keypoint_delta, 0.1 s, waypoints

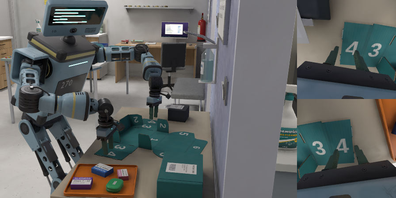R -179 638 1371, 4 100 8, -33 9 -94, 46. L 36 640 1844, -5 100 -7, -48 -9 -87, 46. Base. Camera 672, 0 28 96, 100 -1 0

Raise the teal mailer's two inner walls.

R499521498502500498501500498 L501521502500500500500500500 B500499500
